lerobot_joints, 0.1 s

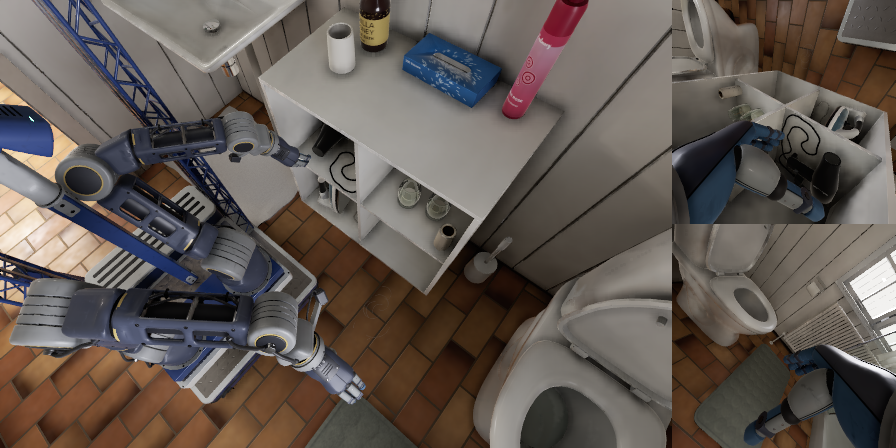R joints -22 7 17 95 -31 51 52, 626 119 776, 0 0 -100, 100 0 0, 81, tips 13 -10 103, 18 89 104, 3 90 105, -11 90 102. L joints 25 -42 -48 134 -44 48 -65, 139 456 709, -48 56 -67, -85 -13 50, 81, tips 13 10 103, 18 -89 104, 3 -89 105, -11 -90 102. Torso joints 102. Camera 674 136 1484, -33 27 -90, 75 65 -8
{"right_j1.pos": -22.3, "right_j2.pos": 7.2, "right_j3.pos": 16.5, "right_j4.pos": 95.2, "right_j5.pos": -31.2, "right_j6.pos": 51.5, "right_j7.pos": 52.1, "right_grip.pos": 100, "right_thumb_x.pos": 12.5, "right_thumb_y.pos": -10.3, "right_thumb_z.pos": 103.3, "right_index_x.pos": 17.8, "right_index_y.pos": 89.0, "right_index_z.pos": 104.3, "right_middle_x.pos": 3.3, "right_middle_y.pos": 89.6, "right_middle_z.pos": 105.3, "right_ring_x.pos": -10.6, "right_ring_y.pos": 89.9, "right_ring_z.pos": 102.2, "left_j1.pos": 24.8, "left_j2.pos": -42.0, "left_j3.pos": -48.0, "left_j4.pos": 134.0, "left_j5.pos": -43.9, "left_j6.pos": 48.0, "left_j7.pos": -64.7, "left_grip.pos": 100, "left_thumb_x.pos": 12.6, "left_thumb_y.pos": 10.3, "left_thumb_z.pos": 103.3, "left_index_x.pos": 17.7, "left_index_y.pos": -89.0, "left_index_z.pos": 104.3, "left_middle_x.pos": 3.4, "left_middle_y.pos": -89.5, "left_middle_z.pos": 105.3, "left_ring_x.pos": -10.6, "left_ring_y.pos": -90.1, "left_ring_z.pos": 102.1, "t1.pos": 101.9}

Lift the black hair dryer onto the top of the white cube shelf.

{"right_j1.pos": -22.5, "right_j2.pos": 7.2, "right_j3.pos": 16.3, "right_j4.pos": 94.3, "right_j5.pos": -30.8, "right_j6.pos": 52.1, "right_j7.pos": 51.5, "right_grip.pos": 100, "right_thumb_x.pos": 12.5, "right_thumb_y.pos": -10.3, "right_thumb_z.pos": 103.3, "right_index_x.pos": 17.8, "right_index_y.pos": 89.0, "right_index_z.pos": 104.3, "right_middle_x.pos": 3.3, "right_middle_y.pos": 89.6, "right_middle_z.pos": 105.3, "right_ring_x.pos": -10.6, "right_ring_y.pos": 89.9, "right_ring_z.pos": 102.2, "left_j1.pos": 24.6, "left_j2.pos": -42.0, "left_j3.pos": -47.7, "left_j4.pos": 133.2, "left_j5.pos": -43.4, "left_j6.pos": 48.8, "left_j7.pos": -65.0, "left_grip.pos": 100, "left_thumb_x.pos": 12.6, "left_thumb_y.pos": 10.3, "left_thumb_z.pos": 103.3, "left_index_x.pos": 17.7, "left_index_y.pos": -89.0, "left_index_z.pos": 104.3, "left_middle_x.pos": 3.4, "left_middle_y.pos": -89.5, "left_middle_z.pos": 105.3, "left_ring_x.pos": -10.6, "left_ring_y.pos": -90.1, "left_ring_z.pos": 102.1, "t1.pos": 76.6}
